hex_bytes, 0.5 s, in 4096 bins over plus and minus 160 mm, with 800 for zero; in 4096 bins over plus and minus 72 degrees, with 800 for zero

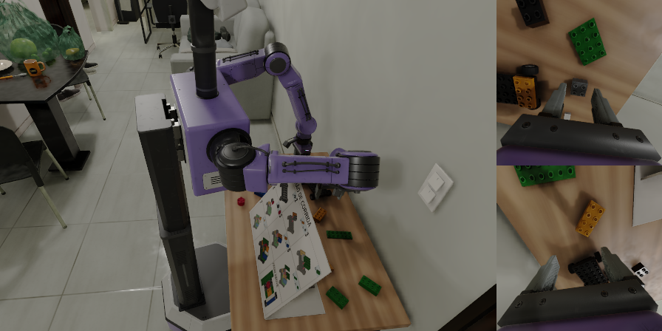R 352 856 805, 0 99 12, -100 1 -1, 80. L 268 886 1045, 0 100 0, -27 0 96, 48. Base. Camera 934, 2 66 75, 100 -3 0

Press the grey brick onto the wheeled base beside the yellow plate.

D8564D75982483D97A2728008008008008008007C3800800800
